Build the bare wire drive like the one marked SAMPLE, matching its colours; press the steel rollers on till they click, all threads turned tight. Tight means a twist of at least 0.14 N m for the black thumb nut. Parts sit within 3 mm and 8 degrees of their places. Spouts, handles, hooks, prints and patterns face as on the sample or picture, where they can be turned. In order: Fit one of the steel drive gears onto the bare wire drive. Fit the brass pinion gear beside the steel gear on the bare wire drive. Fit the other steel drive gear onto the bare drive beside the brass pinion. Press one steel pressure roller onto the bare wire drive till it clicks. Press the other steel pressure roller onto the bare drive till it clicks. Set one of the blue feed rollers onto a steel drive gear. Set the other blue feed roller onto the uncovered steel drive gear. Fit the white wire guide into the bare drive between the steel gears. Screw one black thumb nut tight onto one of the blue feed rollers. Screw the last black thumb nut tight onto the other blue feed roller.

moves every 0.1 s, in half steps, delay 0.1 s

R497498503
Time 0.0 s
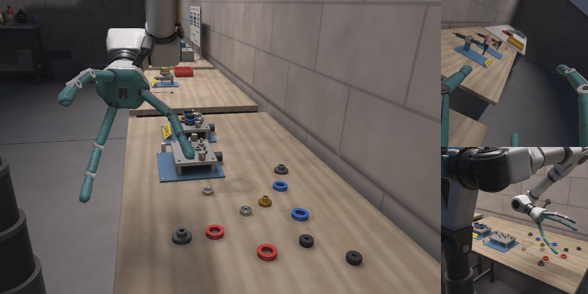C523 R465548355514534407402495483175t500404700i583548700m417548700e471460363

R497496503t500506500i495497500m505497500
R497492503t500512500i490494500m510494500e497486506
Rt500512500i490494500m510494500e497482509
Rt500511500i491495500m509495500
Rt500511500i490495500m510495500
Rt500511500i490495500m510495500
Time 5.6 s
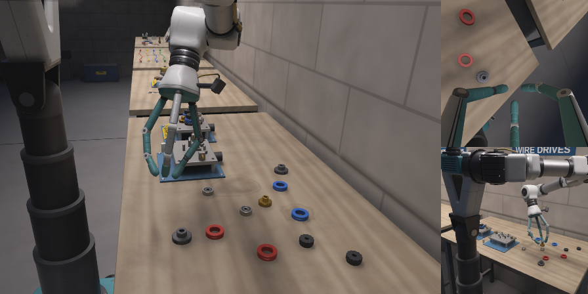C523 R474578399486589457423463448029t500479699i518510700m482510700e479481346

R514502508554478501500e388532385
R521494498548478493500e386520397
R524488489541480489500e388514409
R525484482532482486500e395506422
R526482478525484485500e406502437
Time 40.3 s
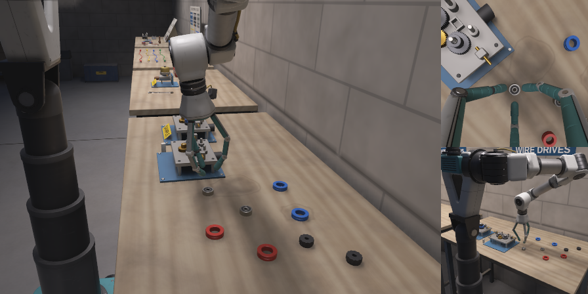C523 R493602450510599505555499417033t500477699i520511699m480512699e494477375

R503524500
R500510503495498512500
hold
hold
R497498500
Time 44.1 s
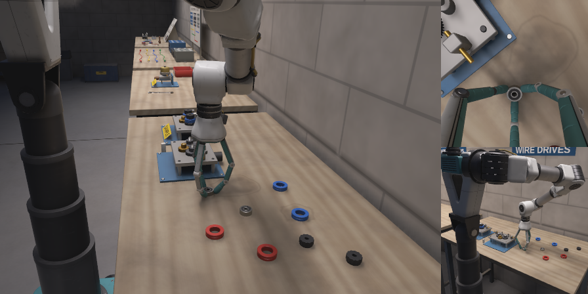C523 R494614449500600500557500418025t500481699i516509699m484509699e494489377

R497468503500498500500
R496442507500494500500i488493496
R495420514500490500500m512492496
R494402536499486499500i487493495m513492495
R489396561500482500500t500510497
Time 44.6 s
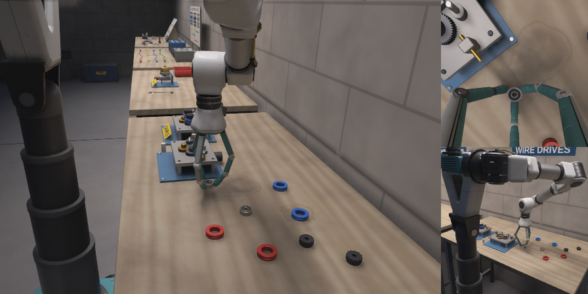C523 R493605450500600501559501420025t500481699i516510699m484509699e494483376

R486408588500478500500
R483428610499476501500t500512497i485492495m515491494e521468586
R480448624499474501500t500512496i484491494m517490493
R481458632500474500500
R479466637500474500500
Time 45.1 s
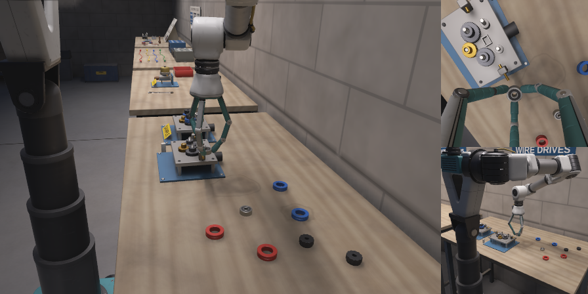C523 R491590468500600500571500430024t500481699i516510699m484509699e498476393

R478472635501476499500
R478484630501478499500
R480498618501482499500
R485518593500486500500
R490536564
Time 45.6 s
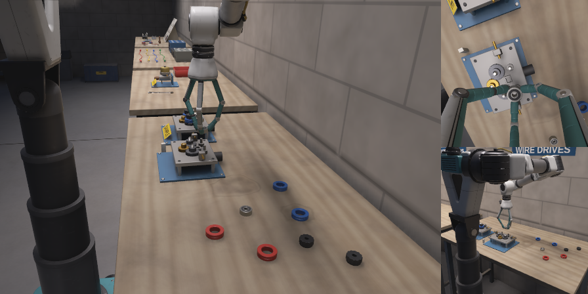C523 R488587494500600500581500441024t500481698i516510699m484509699e499479415

R494542536e494530538
R495538517501498499500e497520521
R497524506
hold
hold
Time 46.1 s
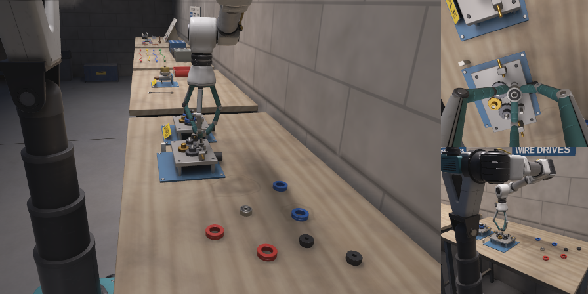C523 R487594500500600500583500444024t500481698i516510699m484509699e498483420

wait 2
R497500503
R497502503
R497506506
R499510504
R497512503
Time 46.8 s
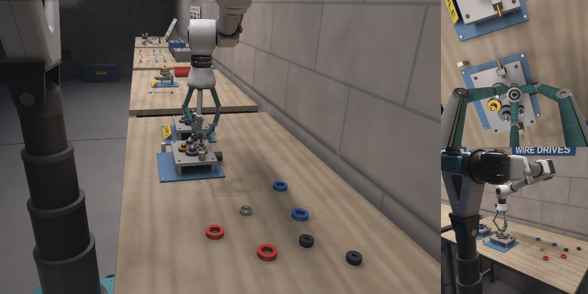C523 R487595500500600500583500444024t500481698i516510699m484509699e498484421

R499512501
R497512500
R497512500
R497512503
R497512503
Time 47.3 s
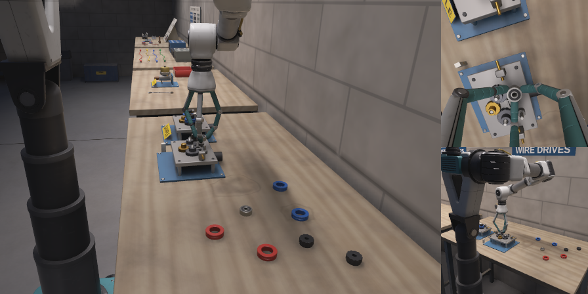C523 R487598500500600500583500444024t500481698i516509699m484509699e498486421

R497510503
R499506501
hold
hold
Rt500515496i478489492m522487491
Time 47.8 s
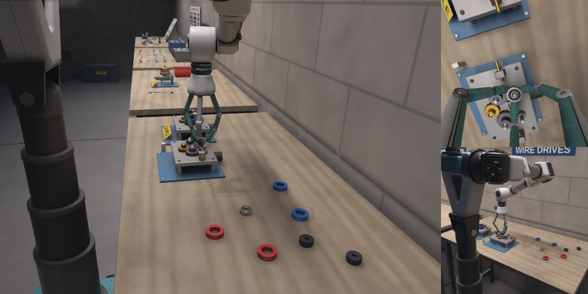C523 R487599500500600500583500444024t500481698i516509699m484509699e498487422

Rt500528489i464481482m536479481
R499506501t500537484i453474473m547473472
R499512501m547472471
R497518500i453474473
R497522500m548472471
R497528500m547472471
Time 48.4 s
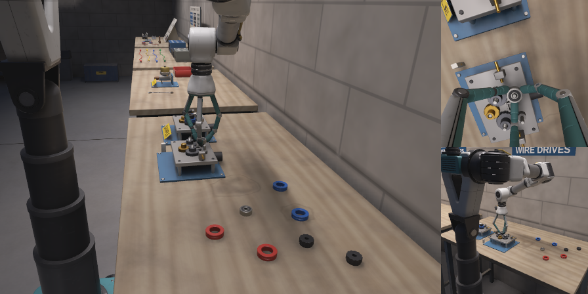C523 R487600501500600500583500444022t500483697i515509698m484509698e498487422

R497532500t500537484i454473473m547473473
hold
hold
hold
R499518499
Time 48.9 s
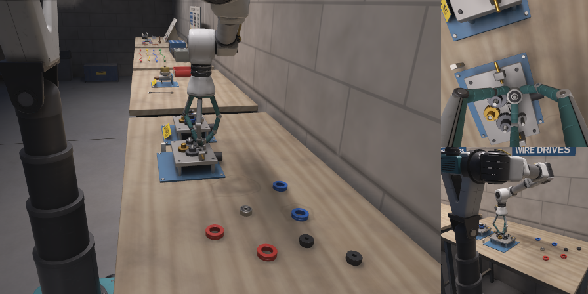C523 R487601501500600500583500444022t500484697i515509698m484510698e497488423

R499508499
R499498499
R499492499
R499492499
hold
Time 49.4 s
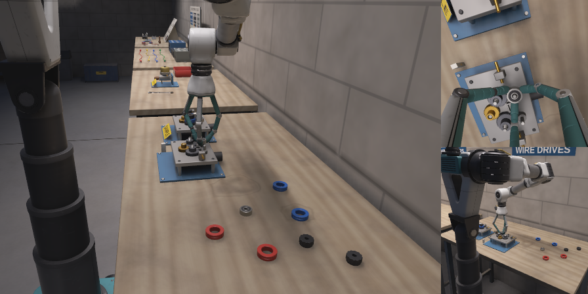C523 R487600501500600500583500444022t500483697i515509698m484509698e497487422

hold
hold
R497492500t500519493i475486489m525485489
R497488500t500501500i500500501m500500501
R497476500t500499500i501500500m499500500
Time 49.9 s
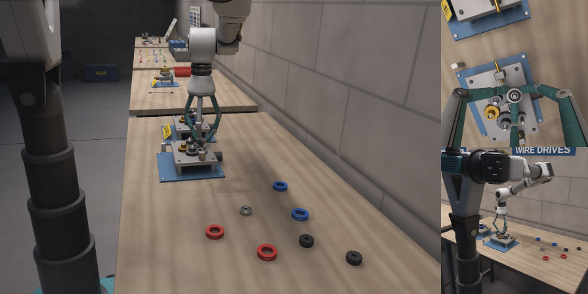C523 R487600501500600500583500444024t500482698i516509699m483510699e498487422

R499460499501500499500t500499500i501501500m499501500
R500436489514502488500t500499499i501501499m499501499
R503424473525506476500t500498500i502502500m498502500
R512434440533510468500t500496501i504502500m497502500
R521454407535514462500t500496502m497501501
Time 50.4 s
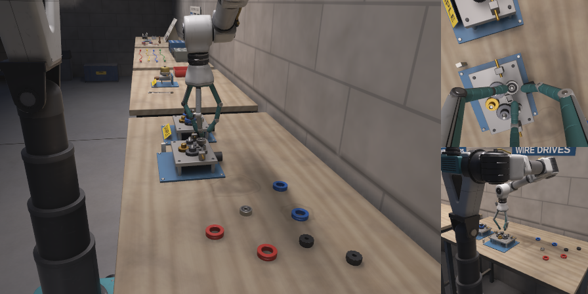C523 R489589497511599510581497442031t500479698i519511699m481512699e499477412

R530482380535518459500i503501501
R535504369534520458500t500498501i502501501
R539518364530522459500
R540524366521524465500t500499500e472536359
R546526368510526477500m500501500e469524375
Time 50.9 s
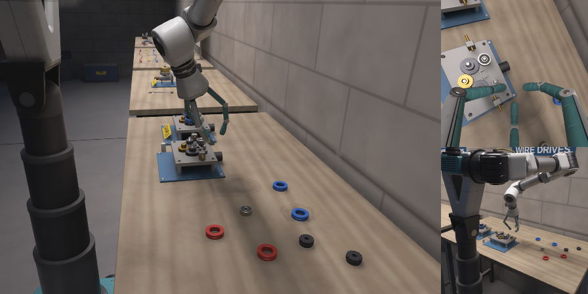C523 R498589472539588527571491430037t500475699i522512700m479512700e497476383

R550524369498528490500
R555526368486526509500
R557526368478526526500m499500500
R562526372476524540500e456492407
R562528377478524548500e457514414
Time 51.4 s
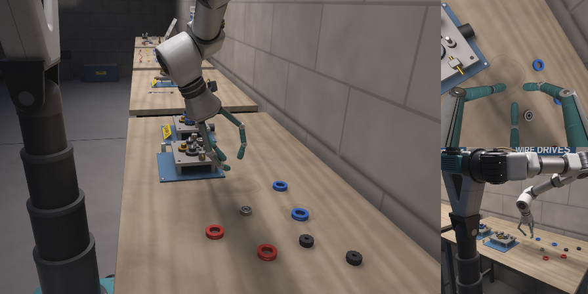C523 R509595445537592513558488419038t500475699i522512700m478513700e490474364

R554536392481520553500
R546540412486514553500
R533540444490510546500
R522536471493506537500
R510522490497502524500
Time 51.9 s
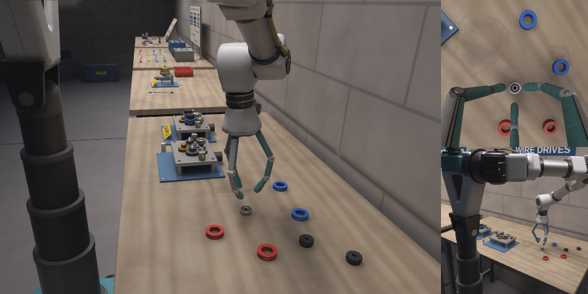C523 R516603427505600501552498414038t500475699i522512700m478513700e487480358

R501510499
hold
hold
hold
hold
R499510501t500499500i501501500
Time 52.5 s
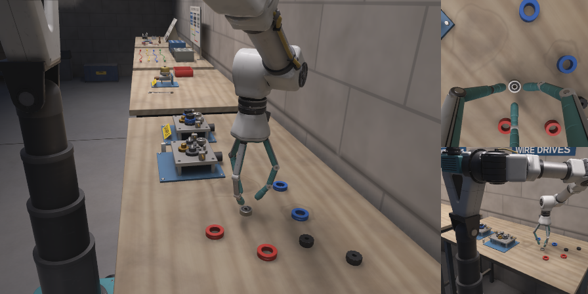C523 R516605426500600500552500414038t500475699i522512700m478513700e487482359

R499520501
R499536501
R499546501
R497544503
R497534503
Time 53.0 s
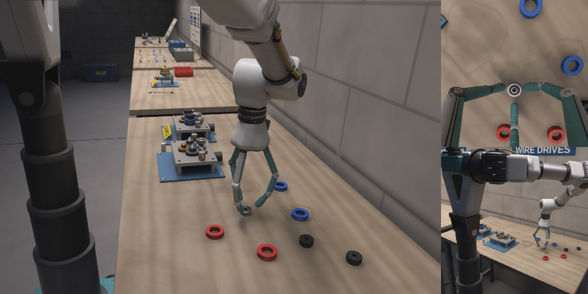C523 R517612426500600500551500414039t500474699i523513700m478513700e488486361

R497518503
hold
R499502501
hold
hold
Rm499501500
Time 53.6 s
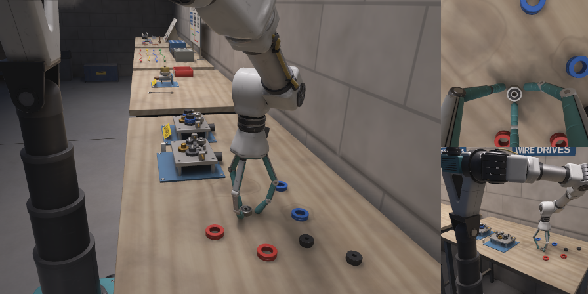C523 R517614427500600500552500414040t500474699i523513699m477513700e488488362

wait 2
Rt500505500i496497500m504498500
hold
Rt500505500i496497500m504497500
Rt500505500i496498500m504497500
Rt500505500i496498500m504498500
Rt500501500i496498500m504498500
